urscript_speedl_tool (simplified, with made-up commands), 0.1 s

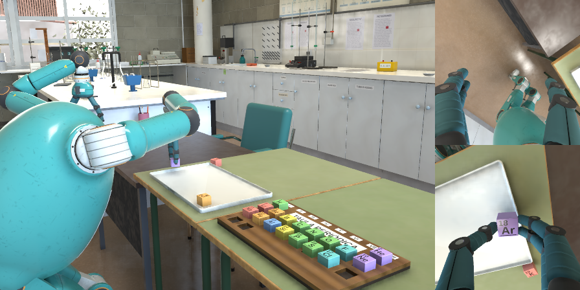R -178 430 1602, 0 100 0, -22 0 97, 30, tips 0 -24 145, 12 24 147, -12 24 147. L -549 273 1696, -1 100 0, 97 1 -25, 126, tips 0 75 145, 12 -74 147, -12 -74 147. Base. Camera 1251, -1 23 97, 100 2 0

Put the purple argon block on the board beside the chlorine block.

right: speedl(in_tool([-0.021, -0.070, -0.083, 0.00, 0.00, 0.22]), a=5)
right: rq_move(223)
right: set_thumb([0.000, 0.000, 0.000])
right: set_index([0.000, 0.000, 0.000])
right: set_middle([0.000, 0.000, 0.000])
left: speedl(in_tool([0.000, 0.000, 0.000, 0.00, 0.00, 0.00]), a=5)
left: rq_move(0)
left: set_thumb([0.000, 0.000, 0.000])
left: set_index([0.000, 0.000, 0.000])
left: set_middle([0.000, 0.000, 0.000])
set_base([0.000, 0.000, 0.00])
